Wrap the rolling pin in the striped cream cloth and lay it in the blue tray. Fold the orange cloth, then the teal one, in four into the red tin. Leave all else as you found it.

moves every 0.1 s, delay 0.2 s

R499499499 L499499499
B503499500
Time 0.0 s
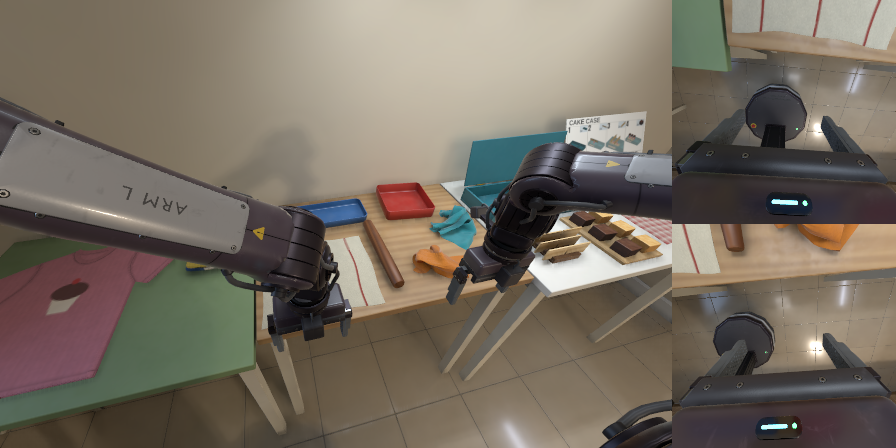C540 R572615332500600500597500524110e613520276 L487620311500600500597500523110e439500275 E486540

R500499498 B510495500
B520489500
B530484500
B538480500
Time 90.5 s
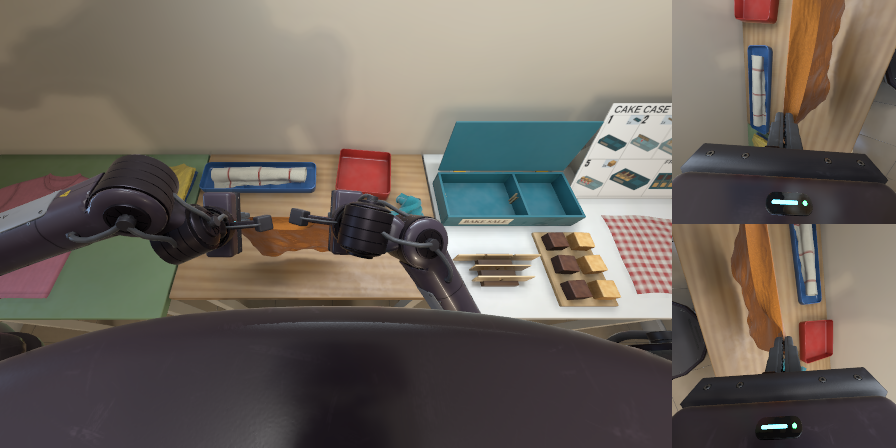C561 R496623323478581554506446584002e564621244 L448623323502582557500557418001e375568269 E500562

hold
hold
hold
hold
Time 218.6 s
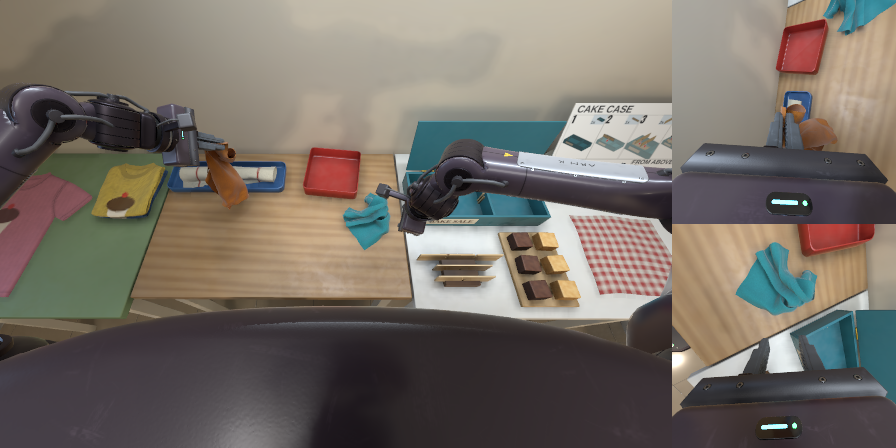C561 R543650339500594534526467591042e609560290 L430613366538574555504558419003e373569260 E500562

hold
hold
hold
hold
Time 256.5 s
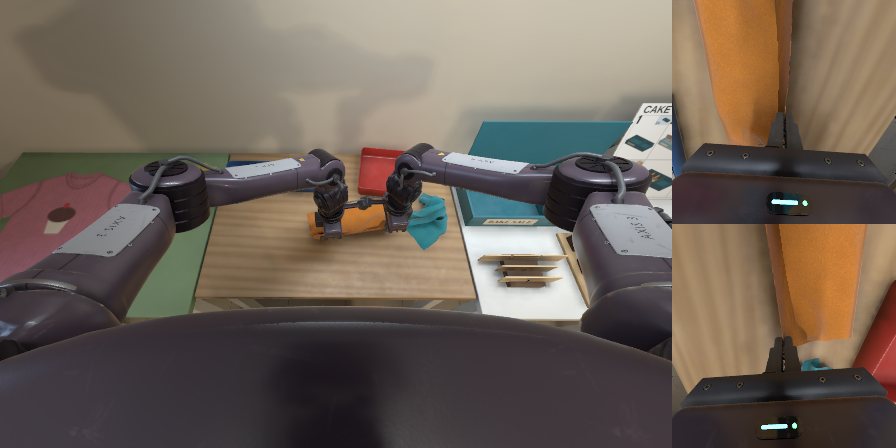C562 R538679345500600503490497599002e588572302 L494679340500600503510503401002e433580307 E500562

R498453497514501500500e524479491 L497452501514501501500e481479505
R498451500515501500500e521478492 L497450504515501501500e485476506
R498450503515502500500 L497450507515502501500e490472507
R497451505514502500500 L497451510514502501500e495460510
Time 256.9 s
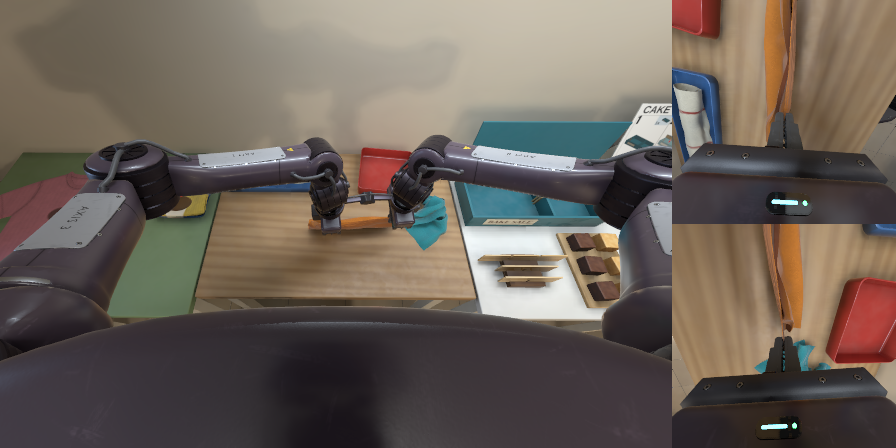C561 R538659345499597524493476597002e600563298 L493659341500597524508524403002e424571310 E500562

R496451508514502501500 L497451512514502501500e499449511
R497452513514502501500 L496452516514502501500e500452507
R497453518513502501500 L496454521513502501500e502453504
R496457523512502501500 L496458527512502501500e501463501
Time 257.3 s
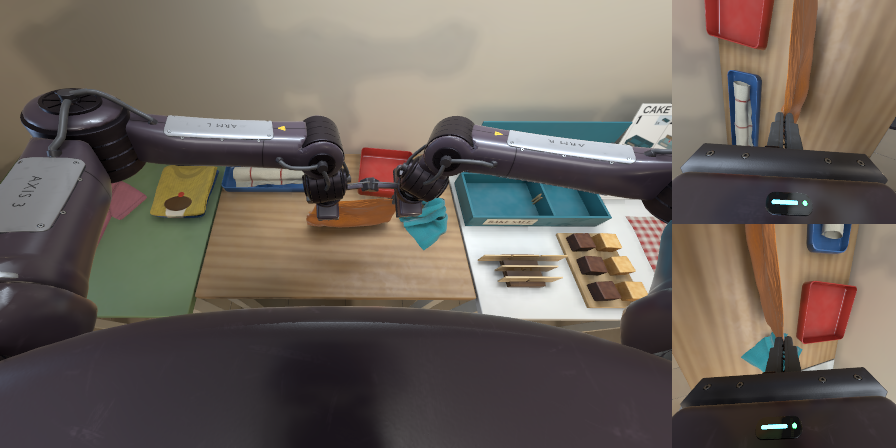C561 R537638349499590544496456590002e605556295 L492637347500590544504544410002e422552313 E500562

R496461527511502501500 L496461531511502502500
R497469524508502500500 L496468527508501501500
R497477518506501500500 L497476520506501501500
R498487509 L498487510
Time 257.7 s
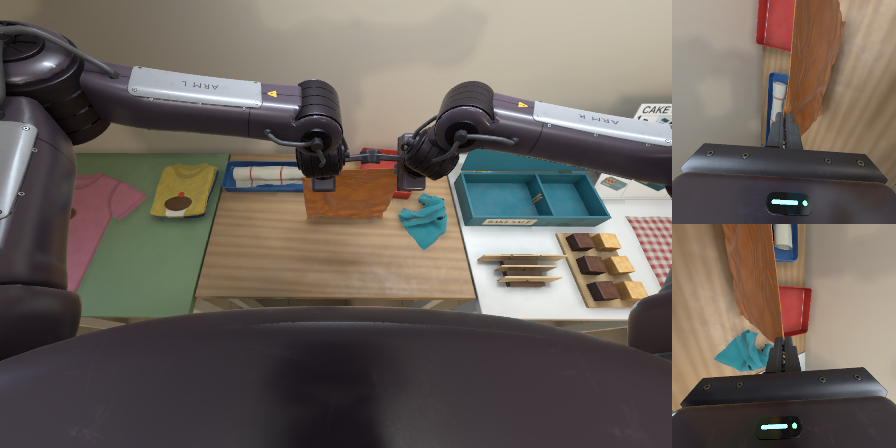C561 R535621360500582557499443582002e605551296 L491621360500582558501558418002e422539313 E500562

R499495501502500500500 L499495501502500500500
L500499498
hold
hold
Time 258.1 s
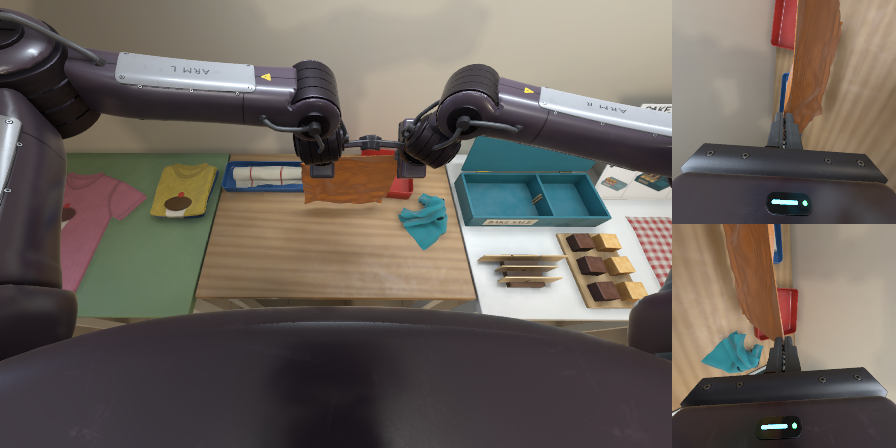C561 R535618362500580560499440580002e605550296 L491618362500580561500561420002e421538312 E500562

hold
hold
R499500499
hold
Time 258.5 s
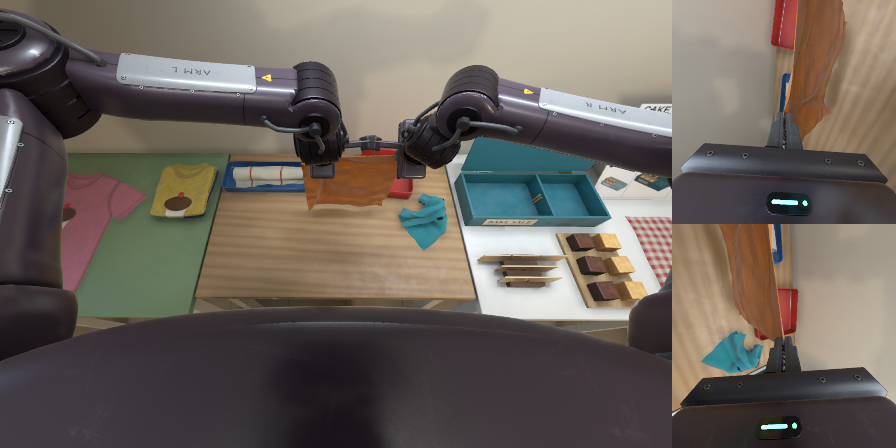C561 R535618362499580560499440580002e605550295 L491618362499580560500560420002e422538312 E500562

hold
hold
hold
hold
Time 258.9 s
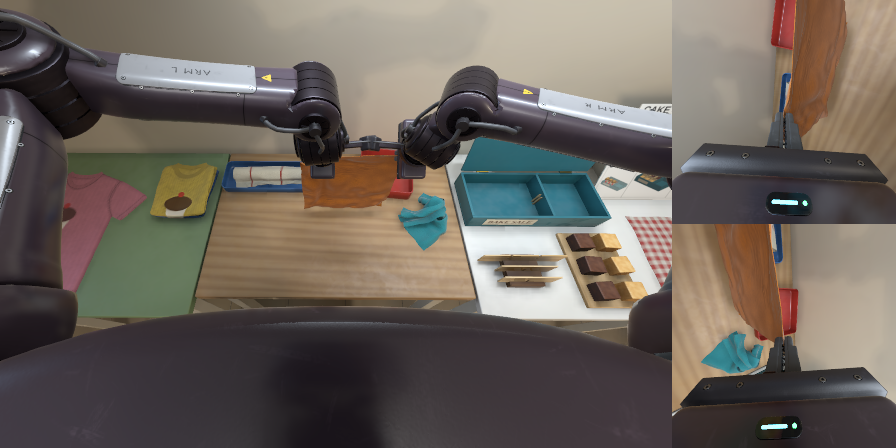C561 R535618363499580560499440580002e605550296 L491618362499580560500560420002e422538312 E500562

hold
hold
hold
hold
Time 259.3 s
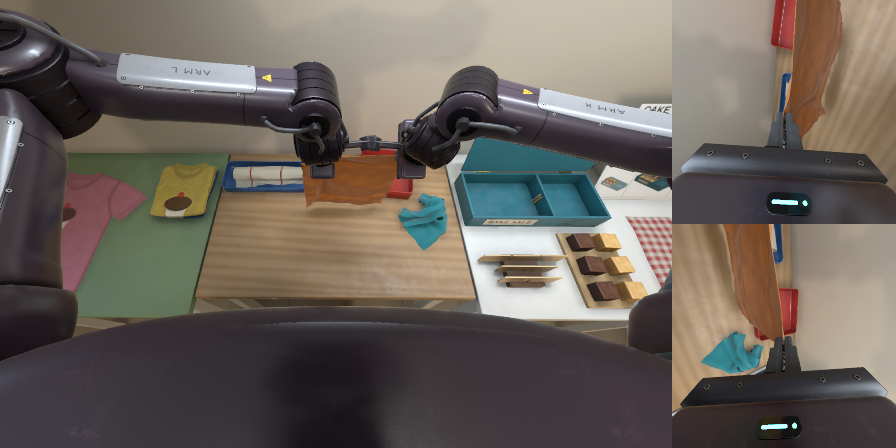C561 R535618363499580560499440580002e605550296 L491618362499580560500560420002e422538312 E500562

hold
hold
hold
hold
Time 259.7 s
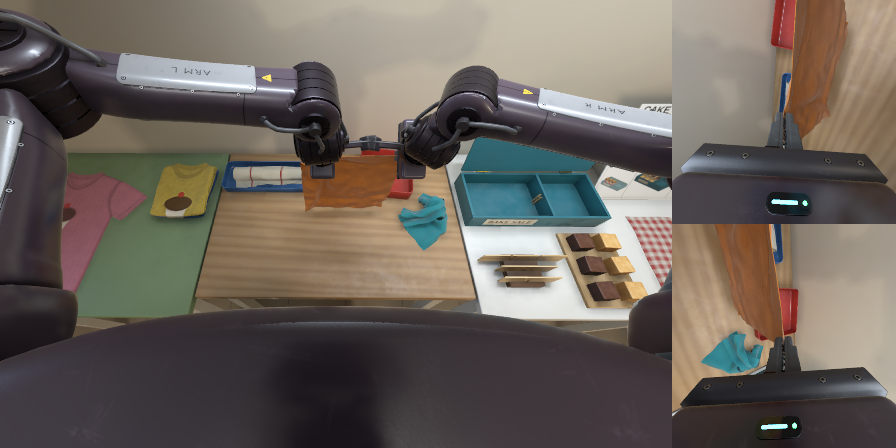C561 R535618363499580560499440580002e605550296 L491618362499580560500560420002e422538312 E500562

hold
hold
hold
hold
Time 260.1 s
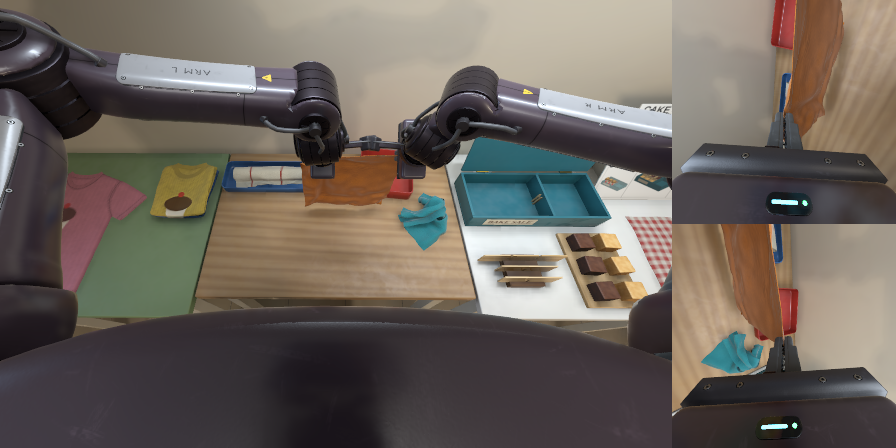C561 R535618363499580560499440580002e605550296 L491618362499580560500560420002e422538312 E500562

hold
hold
hold
hold
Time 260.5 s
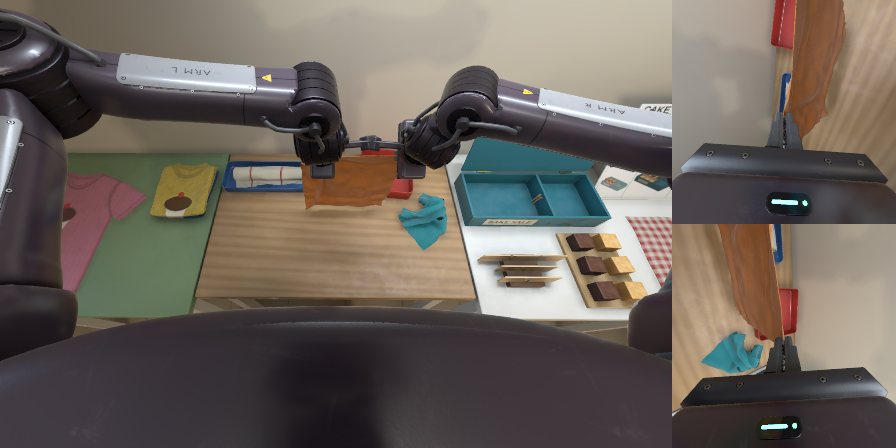C561 R535618363499580560499440580002e605550296 L491618362499580560500560420002e422538312 E500562

hold
hold
hold
hold
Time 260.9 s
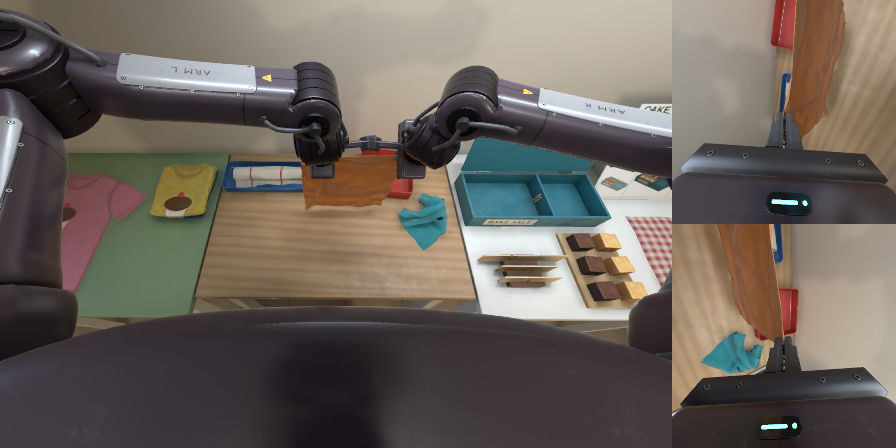C561 R535618363499580560499440580002e605550296 L491618362499580560500560420002e422538312 E500562

hold
hold
R500511490498500500500 L500511490498500500500
R501523481496500500500 L501523481495500500500
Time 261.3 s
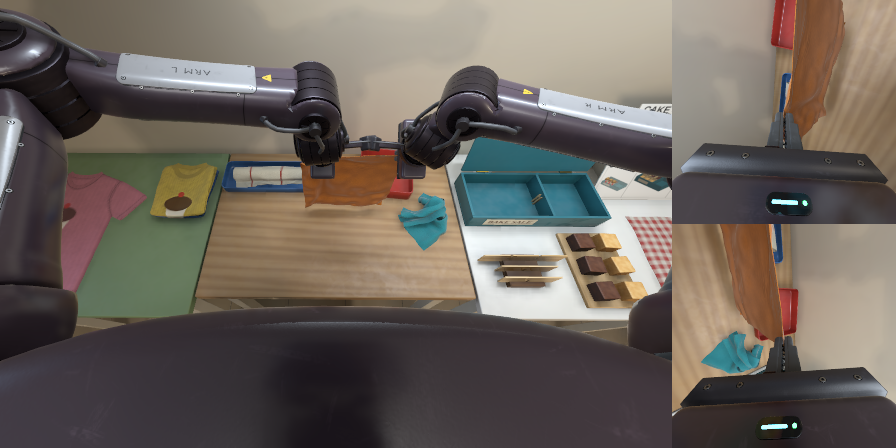C561 R535618363499580560499440580002e605550296 L491618362499580560500560420002e422538312 E500562

R503527471495501500500 L502528471495500500500
R503527463494501500500 L502527463495500500500e505513501
R502523457495500500500e506507493 L502523457495500500500e510503501
R502519455495500500500 L501519455495500500500e514494503
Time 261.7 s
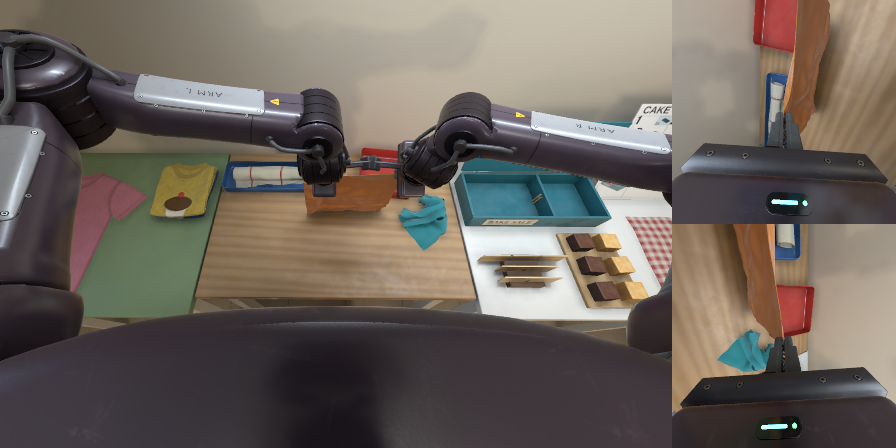C561 R536629351500584554500446584002e607554293 L492629351500584554500554416002e423543313 E500562

R502520456495500500500 L501520456495500500500e517493503
R500526458494500500500 L500526459494500500500e514502502
R500531464493500500500 L500531463492500500500e509515502
R499535468492500499500 L499536467491500500500e506522501
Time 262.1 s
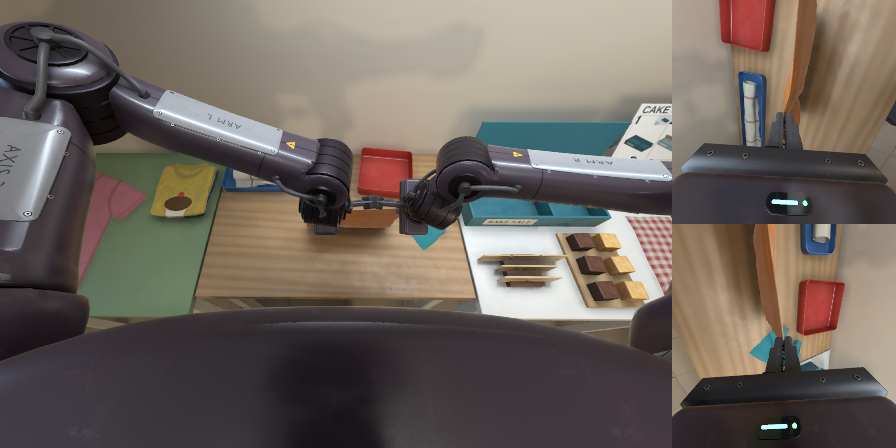C561 R537640332499588547500453588002e609558291 L493639332500588548500548412002e430542315 E500562

R499537469491500499500 L499538469491500500500e503526501
R499536471491500500500 L499536471492500500500e501531498
R499529476493500501500 L499529476494500500500
R499522481495500500500 L499522481495500500500
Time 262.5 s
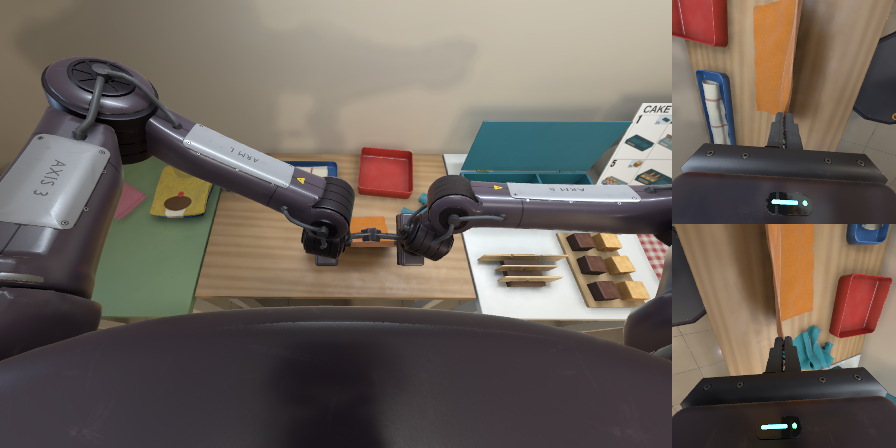C561 R537656319500594535500465594002e608565289 L493655319500593536501536407002e432554315 E500562

R500511489 L499511490497500500500
L499503496
hold
hold
